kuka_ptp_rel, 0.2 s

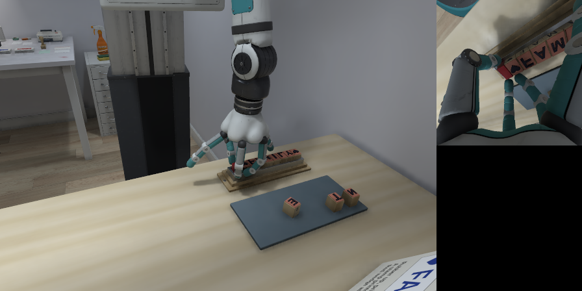R joints -24 59 107 -10 14 23, 483 179 47, 2 -4 -100, 98 20 1, 32, tips 0 -35 146, 111 -36 130, 10 16 147, -12 15 147, -111 -36 130. Torso joints 868. Camera 995 -22 441, -82 23 -52, 25 97 4

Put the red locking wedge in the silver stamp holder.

PTP_REL {A1 0.40, A2 -0.41, A3 0.16, A4 2.88, A5 0.42, A6 -2.97}
GRIP(34.7)
SET_middle({middle_x 1.6, middle_y 0.8, middle_z 0.2})
